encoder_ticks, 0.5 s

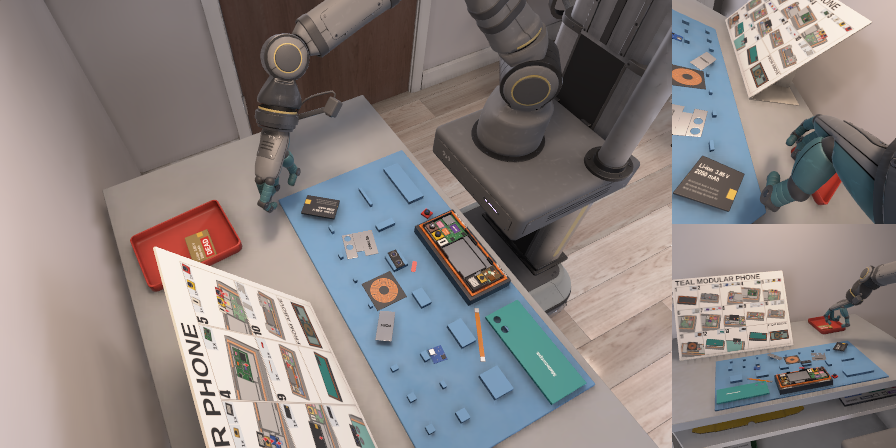R joints 37 30 39 85 14 47 -48, 566 22 891, -7 9 -99, 81 58 0, 27, tips 13 12 91, 13 66 92, 5 36 62. Torso joints 410. Base. Camera 684 509 1490, -23 -54 -81, -89 45 -4
2475,2390,2489,3017,2208,2577,1504,27,13,12,91,13,66,92,5,36,62,410,0,0,2048

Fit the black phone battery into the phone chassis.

2607,2360,2596,3157,2255,2602,1313,28,13,12,91,13,66,92,5,36,62,410,0,0,2048
